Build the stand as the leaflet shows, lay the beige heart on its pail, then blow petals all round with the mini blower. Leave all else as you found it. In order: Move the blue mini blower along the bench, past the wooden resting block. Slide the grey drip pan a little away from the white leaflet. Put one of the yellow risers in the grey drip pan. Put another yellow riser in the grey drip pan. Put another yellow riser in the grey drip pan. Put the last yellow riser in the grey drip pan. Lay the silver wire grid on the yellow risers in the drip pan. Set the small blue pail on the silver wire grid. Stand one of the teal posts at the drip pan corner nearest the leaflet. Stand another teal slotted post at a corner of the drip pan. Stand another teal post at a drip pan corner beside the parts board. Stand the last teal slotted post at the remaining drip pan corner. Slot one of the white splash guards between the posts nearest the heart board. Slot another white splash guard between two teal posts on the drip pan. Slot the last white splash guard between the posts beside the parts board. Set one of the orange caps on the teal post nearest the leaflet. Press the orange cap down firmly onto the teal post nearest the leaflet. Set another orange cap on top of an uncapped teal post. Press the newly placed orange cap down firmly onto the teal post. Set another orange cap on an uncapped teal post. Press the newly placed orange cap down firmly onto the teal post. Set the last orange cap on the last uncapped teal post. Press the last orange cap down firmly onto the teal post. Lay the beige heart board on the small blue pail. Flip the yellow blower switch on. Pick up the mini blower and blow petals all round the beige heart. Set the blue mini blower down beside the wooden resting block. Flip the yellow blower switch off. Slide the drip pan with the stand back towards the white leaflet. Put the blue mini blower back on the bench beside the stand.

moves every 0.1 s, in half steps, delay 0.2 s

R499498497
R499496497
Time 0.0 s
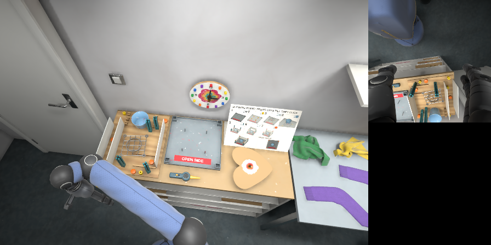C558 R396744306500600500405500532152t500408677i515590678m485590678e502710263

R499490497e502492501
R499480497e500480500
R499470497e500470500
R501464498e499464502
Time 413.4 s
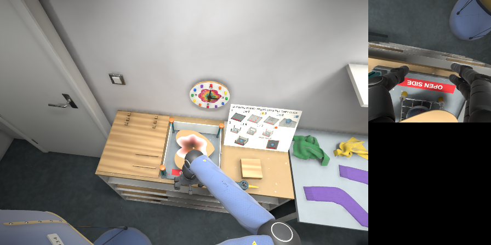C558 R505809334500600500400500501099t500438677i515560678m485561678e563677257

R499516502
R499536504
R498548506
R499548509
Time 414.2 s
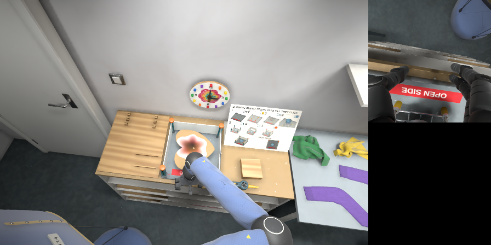C558 R505822337500600500400500501099t500438677i515560678m485560678e561684261

R500498517
R499498519
R500498524
R502496533
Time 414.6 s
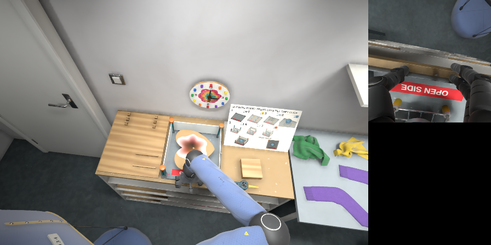C558 R505822340500600500400500501099t500438677i515560678m485560678e560684263

R504496544t500499500
R504496547m500499500
R504496544t500498500
R502496543m500498500
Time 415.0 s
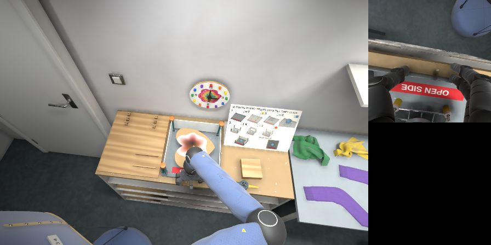C558 R506822345500600499400500502099t500439677i515560678m485562678e558685267

R503496541t500498500
R503496541t500498500
R503496541t500498500e490494525
R503496541t500497500e489494526
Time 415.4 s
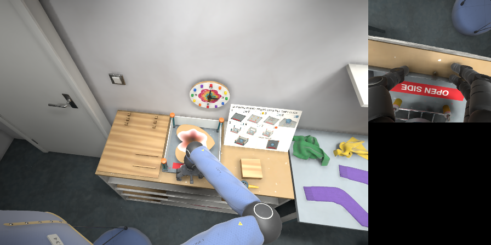C558 R507822352500600499400500501099t500439677i515560678m485561678e556685271

R502496543e490502522
R504496544
R503496541
R502494536
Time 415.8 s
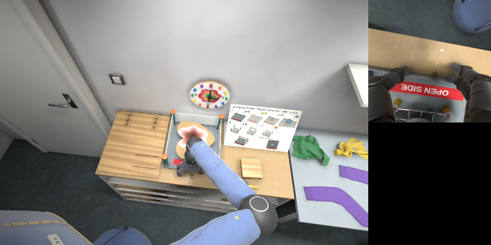C558 R508822359500600499400500501100t500438677i515560678m485560678e554685276

R499492512t500498499m500499500
R496490488
R495488472
R492484465t500501500
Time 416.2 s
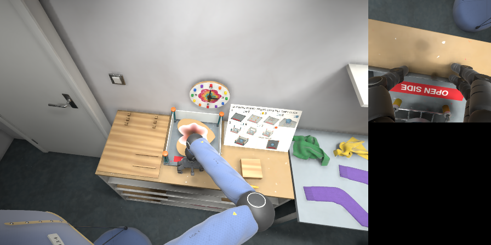C558 R508822362500600500400500501100t500437676i515560678m485560678e553685279

R495470472m500501500
R495452482
R495432489e510460490
R497422493
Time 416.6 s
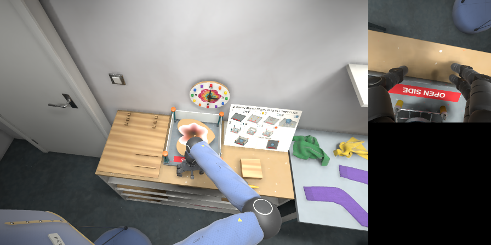C558 R508819357500600500400500501100t500437676i515560678m485560678e556683274

R498432496
R495454497
R498476499
R498492499
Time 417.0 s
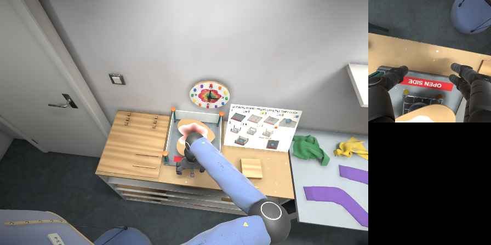C558 R507803355500600501400500501100t500437676i515560678m485560678e558674270

hold
hold
R503480495498496499500t500509501i500492500m500492500
R516466484498488499500t500513501i500488500m500488500
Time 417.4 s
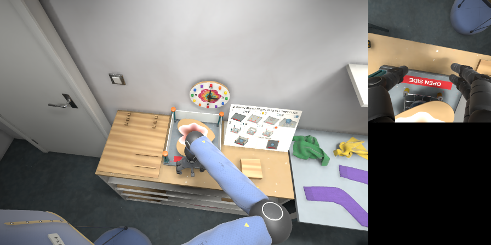C558 R507802355500600500400500501100t500437676i515560678m485560678e559673270

R551476462496466495500t500511500i500488500m500488500
R584500439491444492500t500506500i500488500m500488500e519476452
R601512431488432492500t500506500i500488500m500488500e516476455
R608512436488428489500t500511500i500488500m500488500
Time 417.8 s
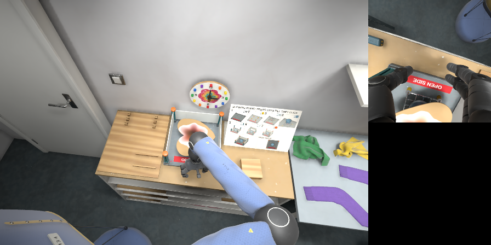C558 R513797350502600499401502488079t500448677i515550678m485550678e561669266

R607514450490430490500t500512500i500489500m500489500
R611512470490430490500t500511500i500495500m500495500e508484474
R613512491488428489500t500505500i500496500m500496500e502482494
R612512507489430488500t500503499i500497499e498488506
